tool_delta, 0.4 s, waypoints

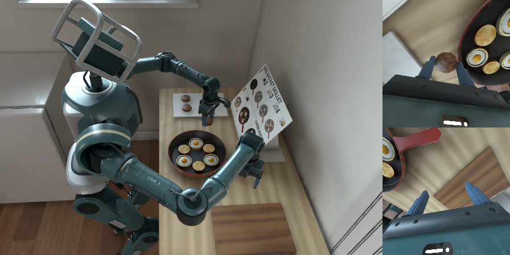R 225 925 661, 1 100 1, 90 0 -44, 90. L 111 980 1044, 0 100 1, -59 1 -81, 51. Base. Camera 1068, 2 70 71, 100 -3 0

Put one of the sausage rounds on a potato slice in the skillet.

R500500500 L557571505500500500497 B500500500
